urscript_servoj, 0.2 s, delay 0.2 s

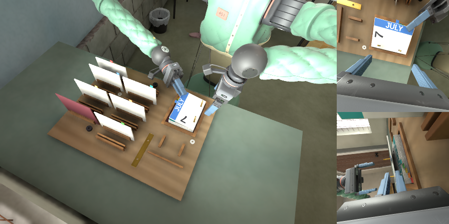R joints 102 45 -116 132 -24 -24 16, 648 44 900, 46 87 -18, 4 -22 -98, 16. L joints 120 53 -109 120 -69 73 -16, 660 174 979, 5 -23 -97, -98 -19 0, 110. Torso joints 493. Base. Camera 1087 260 1530, -45 -29 -85, -57 82 2
servoj([1.7737, 0.7926, -2.0325, 2.2967, -0.4264, -0.4212, 0.2817]) # right
rq_move(219) # right
servoj([2.0925, 0.9204, -1.9016, 2.0878, -1.1976, 1.2677, -0.2830]) # left
rq_move(0) # left
set_torso([0.493])
set_base([0.000, 0.000, 0.0000])

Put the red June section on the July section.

servoj([1.7932, 0.8209, -2.0467, 2.3192, -0.4376, -0.4136, 0.2924]) # right
rq_move(218) # right
servoj([2.0963, 0.9201, -1.8990, 2.0863, -1.1930, 1.2719, -0.2835]) # left
set_torso([0.490])
set_base([0.000, 0.000, 0.0001])
